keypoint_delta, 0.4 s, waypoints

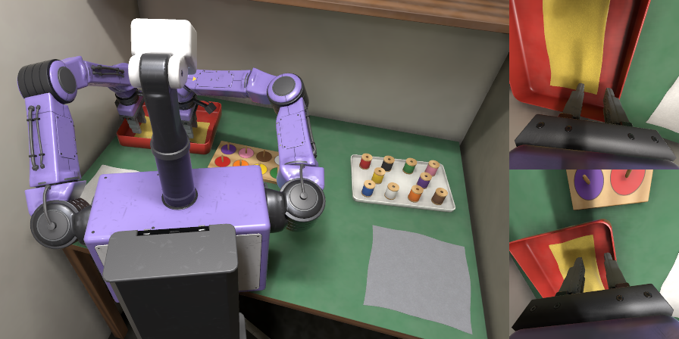R -197 820 998, 3 98 17, -18 17 -97, 37. L -377 831 1032, 3 98 18, -18 18 -97, 37. Base. Camera 1699, 1 71 70, 100 -2 0

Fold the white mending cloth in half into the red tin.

R482473480510511476482497464 L497468511484497464512511476 B500500500
